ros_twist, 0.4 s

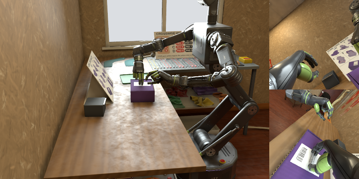R 506 44 853, 2 1 -100, 10 99 1, 35, tips 14 20 125, 24 72 126, 6 68 125, -10 40 66, -21 39 60. L 486 262 937, 90 -7 -43, -42 4 -90, 14, tips 15 -32 124, 23 -60 125, 6 -61 125, -10 -40 66, -21 -39 59. Base. Camera 700 1738 1447, -8 -93 -36, -100 10 -2

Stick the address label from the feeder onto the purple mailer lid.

right_twist: {linear: {x: -0.043, y: -0.024, z: 0.001}, angular: {x: 0.00, y: 0.00, z: 0.00}}
right_gripper: {position: 0.026}
right_thumb: {thumb_x: 0.001, thumb_y: 0.018, thumb_z: -0.004}
right_index: {index_x: -0.003, index_y: -0.014, index_z: -0.004}
right_middle: {middle_x: 0.000, middle_y: 0.000, middle_z: 0.000}
right_ring: {ring_x: 0.000, ring_y: 0.000, ring_z: 0.000}
right_little: {little_x: 0.000, little_y: 0.000, little_z: 0.000}
left_twist: {linear: {x: 0.000, y: 0.000, z: 0.000}, angular: {x: 0.00, y: 0.00, z: 0.00}}
left_gripper: {position: 0.014}
left_thumb: {thumb_x: 0.000, thumb_y: 0.000, thumb_z: 0.000}
left_index: {index_x: 0.000, index_y: 0.000, index_z: 0.000}
left_middle: {middle_x: 0.000, middle_y: 0.000, middle_z: 0.000}
left_ring: {ring_x: 0.000, ring_y: 0.000, ring_z: 0.000}
left_little: {little_x: 0.000, little_y: 0.000, little_z: 0.000}
cmd_vel: {linear: {x: 0.000, y: 0.000}, angular: {z: 0.000}}
